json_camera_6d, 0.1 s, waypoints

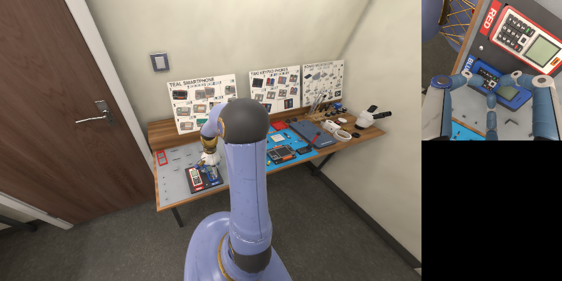R 6 169 729, 6 82 56, -33 -52 79, 31, tips 0 -24 133, 21 11 132, -21 11 132. Base. Camera 648, 0 -72 -69
{"arm": {"position": [0.006, 0.169, 0.729], "rotation": [-0.942, 0.231, -0.243, -0.330, -0.517, 0.790], "gripper": 0.031, "thumb": [0.000, -0.024, 0.133], "index": [0.021, 0.011, 0.132], "middle": [-0.021, 0.011, 0.132]}, "base": [0.000, 0.000, 0.000]}

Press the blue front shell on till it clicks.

{"arm": {"position": [0.005, 0.173, 0.732], "rotation": [-0.942, 0.233, -0.241, -0.330, -0.525, 0.784], "gripper": 0.032, "thumb": [0.000, -0.023, 0.132], "index": [0.021, 0.013, 0.133], "middle": [-0.020, 0.012, 0.132]}, "base": [0.000, 0.000, 0.000]}
